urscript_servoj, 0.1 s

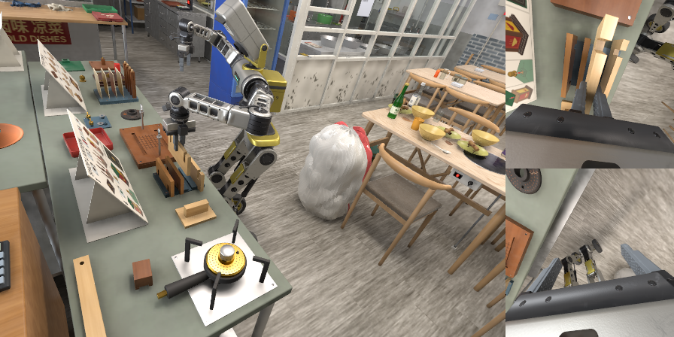R joints 121 73 -95 118 -70 107 -111, 339 -310 1075, 0 0 -100, -36 -93 0, 110. L joints 111 75 -106 108 -84 92 -38, 394 369 972, 0 -1 -100, -94 -34 0, 14. Torso joints 385. Base. Camera 433 1355 1603, -28 -77 -58, -96 23 16
servoj([2.1139, 1.2730, -1.6630, 2.0609, -1.2200, 1.8644, -1.9379]) # right
rq_move(0) # right
servoj([1.9402, 1.3165, -1.8587, 1.8841, -1.4576, 1.6040, -0.6638]) # left
rq_move(224) # left
set_torso([0.385])
set_base([0.000, 0.000, 0.0000])

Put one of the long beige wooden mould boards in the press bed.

servoj([2.1133, 1.2732, -1.6632, 2.0618, -1.2202, 1.8634, -1.9373]) # right
servoj([1.9256, 1.1445, -1.8381, 1.6465, -1.4257, 1.6042, -0.7336]) # left
rq_move(254) # left
